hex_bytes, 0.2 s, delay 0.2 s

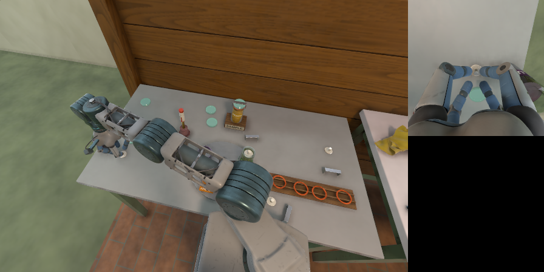R -379 703 418, 1 100 -1, -45 1 89, 30, tips 0 -25 158, 24 0 157, 0 25 157, -24 0 157. Base. Camera 756, 0 82 57, 100 0 0

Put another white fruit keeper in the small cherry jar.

7FF806828800800800D308008208007E68008008007E68008168007FF800800800
